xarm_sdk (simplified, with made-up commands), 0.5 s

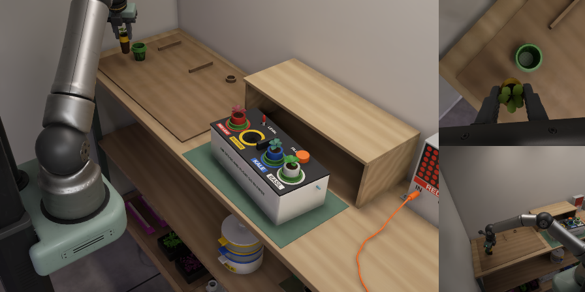R 476 550 125, 17 20 -96, 77 -64 0, 32. Base. Camera -201 -912 921, 46 62 -63, 80 -59 0
arm.set_servo_cartesian([475.6, 549.5, 124.9, 179.7, -15.4, 50.0])
arm.set_gripper_position(245)
base.move(0.0, 0.0, 0.0)

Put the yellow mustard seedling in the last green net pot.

arm.set_servo_cartesian([534.0, 564.8, 139.7, 180.1, -15.0, 50.0])
arm.set_gripper_position(230)
base.move(-0.1, -0.2, 0.0)
